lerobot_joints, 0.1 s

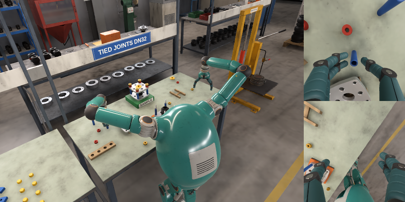R joints 28 124 -3 111 123 -86 155, 367 -412 222, 0 0 -100, -66 -75 1, 121, tips 0 -70 145, 12 68 146, -12 68 147. L joints 113 84 -108 92 -73 69 6, 508 397 58, 1 -1 -100, 95 -32 1, 30, tips 0 24 146, 12 -23 147, -12 -23 147. Torso joints 442. Base. Camera -786 547 1111, 76 -32 -57, -42 -90 -5
{"right_j1.pos": 28.3, "right_j2.pos": 123.9, "right_j3.pos": -2.6, "right_j4.pos": 110.6, "right_j5.pos": 123.4, "right_j6.pos": -85.9, "right_j7.pos": 155.1, "right_grip.pos": 96, "right_thumb_x.pos": 0.0, "right_thumb_y.pos": -69.8, "right_thumb_z.pos": 145.1, "right_index_x.pos": 11.5, "right_index_y.pos": 68.5, "right_index_z.pos": 146.4, "right_middle_x.pos": -11.5, "right_middle_y.pos": 67.9, "right_middle_z.pos": 146.5, "left_j1.pos": 112.9, "left_j2.pos": 84.3, "left_j3.pos": -108.0, "left_j4.pos": 92.0, "left_j5.pos": -72.8, "left_j6.pos": 69.2, "left_j7.pos": 6.2, "left_grip.pos": 24, "left_thumb_x.pos": 0.0, "left_thumb_y.pos": 24.5, "left_thumb_z.pos": 145.5, "left_index_x.pos": 11.5, "left_index_y.pos": -22.8, "left_index_z.pos": 146.7, "left_middle_x.pos": -11.5, "left_middle_y.pos": -23.0, "left_middle_z.pos": 146.5, "t1.pos": 441.6, "forward.pos": 0.0, "left.pos": 0.0, "turn_left.pos": 0.0}

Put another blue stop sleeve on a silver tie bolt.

{"right_j1.pos": 28.2, "right_j2.pos": 123.9, "right_j3.pos": -2.6, "right_j4.pos": 110.6, "right_j5.pos": 123.4, "right_j6.pos": -85.9, "right_j7.pos": 155.1, "right_grip.pos": 95, "right_thumb_x.pos": 0.0, "right_thumb_y.pos": -69.4, "right_thumb_z.pos": 145.2, "right_index_x.pos": 11.5, "right_index_y.pos": 67.7, "right_index_z.pos": 146.6, "right_middle_x.pos": -11.5, "right_middle_y.pos": 67.6, "right_middle_z.pos": 146.6, "left_j1.pos": 112.9, "left_j2.pos": 84.3, "left_j3.pos": -108.0, "left_j4.pos": 92.0, "left_j5.pos": -72.8, "left_j6.pos": 69.1, "left_j7.pos": 6.3, "left_grip.pos": 23, "left_thumb_x.pos": 0.0, "left_thumb_y.pos": 22.5, "left_thumb_z.pos": 145.5, "left_index_x.pos": 11.5, "left_index_y.pos": -20.9, "left_index_z.pos": 146.7, "left_middle_x.pos": -11.5, "left_middle_y.pos": -21.0, "left_middle_z.pos": 146.5, "t1.pos": 441.6, "forward.pos": -0.1, "left.pos": 0.0, "turn_left.pos": 0.0}
